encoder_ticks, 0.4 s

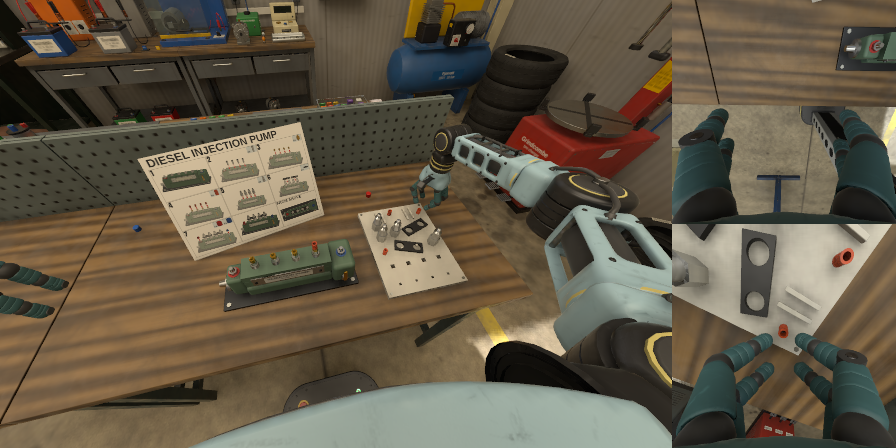R joints 75 48 -85 55 85 -79 -23, 569 -417 63, 0 0 -100, 87 49 0, 22, tips 18 -19 131, 19 19 131, -19 19 131, -19 -19 131. L joints 118 97 -89 124 -75 116 -59, 316 397 306, 0 0 -100, 0 -100 0, 112, tips 19 66 131, 19 -66 131, -19 -66 131, -19 66 131. Torso joints 782. Base. Head -13 52. Camera 127 -16 596, 60 -14 -78, -22 -98 0
2904,2600,1084,2671,3021,1145,1783,22,18,-19,131,19,19,131,-19,19,131,-19,-19,131,3394,3149,1035,3461,1189,3365,1374,112,19,66,131,19,-66,131,-19,-66,131,-19,66,131,782,0,0,2048,1904,2635

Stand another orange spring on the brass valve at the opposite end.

2874,2576,1086,2629,3019,1176,1766,13,18,-13,131,19,15,131,-19,14,131,-19,-15,131,3394,3150,1035,3462,1189,3365,1374,112,19,66,131,19,-66,131,-19,-66,131,-19,66,131,782,0,0,2048,1904,2635
